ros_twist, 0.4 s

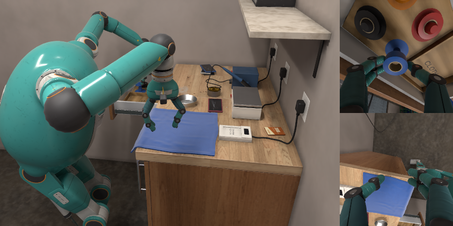R 379 -337 318, 0 -1 -100, -100 1 0, 50, tips 0 -34 145, 12 33 146, -12 33 146. L 306 614 79, -18 -11 -98, 49 -87 1, 43, tips 0 30 145, 12 -30 147, -12 -30 147. Base. Camera 322 -1080 757, 9 88 -47, 99 -11 -1

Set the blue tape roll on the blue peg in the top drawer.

right_twist: {linear: {x: 0.000, y: 0.000, z: 0.000}, angular: {x: 0.00, y: 0.00, z: 0.00}}
right_gripper: {position: 0.050}
right_thumb: {thumb_x: 0.000, thumb_y: 0.000, thumb_z: 0.000}
right_index: {index_x: 0.000, index_y: 0.000, index_z: 0.000}
right_middle: {middle_x: 0.000, middle_y: 0.000, middle_z: 0.000}
left_twist: {linear: {x: 0.007, y: -0.002, z: -0.083}, angular: {x: 0.00, y: 0.00, z: 0.00}}
left_gripper: {position: 0.028}
left_thumb: {thumb_x: 0.000, thumb_y: 0.000, thumb_z: 0.000}
left_index: {index_x: 0.000, index_y: 0.000, index_z: 0.000}
left_middle: {middle_x: 0.000, middle_y: 0.000, middle_z: 0.000}
cmd_vel: {linear: {x: 0.000, y: 0.000}, angular: {z: 0.000}}
